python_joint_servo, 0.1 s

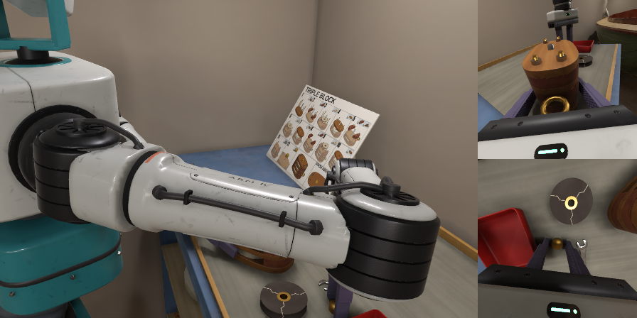R joints 84 60 -99 102 -96 77 -100, 449 -315 27, 0 0 -100, 61 79 0, 44. L joints 67 38 -111 100 -126 -11 7, 437 -59 34, 25 -92 -31, -97 -26 0, 98. Torso joints 392. Base. Camera -59 -652 552, 58 72 -38, 79 -62 1
right.servo_j([1.467, 1.045, -1.727, 1.779, -1.677, 1.341, -1.737])
right.gripper.move(0.044)
left.servo_j([1.163, 0.668, -1.932, 1.754, -2.202, -0.198, 0.130])
left.gripper.move(0.098)
torso.move(0.392)
base.move(0.000, 0.000, 0.000)

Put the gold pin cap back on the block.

right.servo_j([1.458, 1.043, -1.730, 1.776, -1.685, 1.331, -1.736])
left.servo_j([1.160, 0.667, -1.929, 1.752, -2.198, -0.197, 0.131])
left.gripper.move(0.088)
